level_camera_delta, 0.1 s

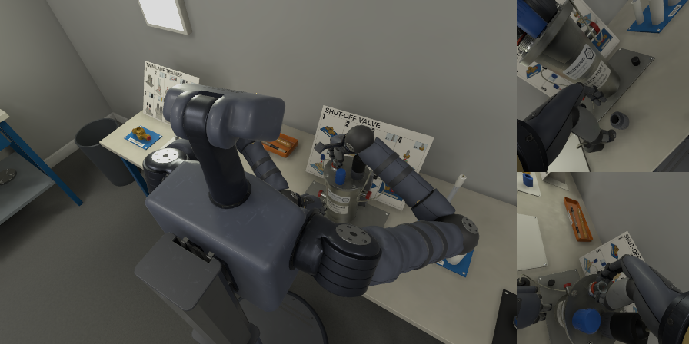R 174 759 689, 0 100 1, -12 -1 99, 16, tips 15 30 124, 24 61 125, 6 62 125, -10 43 56, -22 41 51. L 85 942 583, -1 100 0, -79 -1 -61, 60, tips 15 -9 125, 24 -84 125, 7 -85 125, -10 -41 65, -21 -39 59. Base. Camera 1034, -9 75 66, 99 12 0

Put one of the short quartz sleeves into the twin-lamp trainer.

R500505500499500500486t500512497i499494498m500494497r500500500l501499501 L501507501500500500499t500500500i500500500r500500500l500500500 B500500500
